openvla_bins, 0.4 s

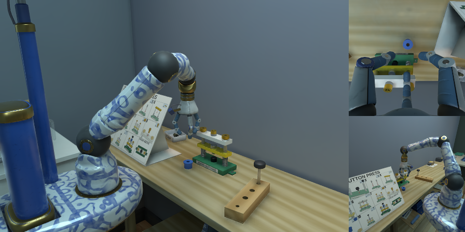R 59 73 1296, 3 96 29, -16 -28 95, 58, tips 0 -37 147, 32 19 146, -32 18 146. Base. Camera 612, -3 -96 -29

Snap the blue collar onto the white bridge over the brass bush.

129 187 147 127 126 127 105 128 128 128 128 128 128 128 128 128 128 128 128
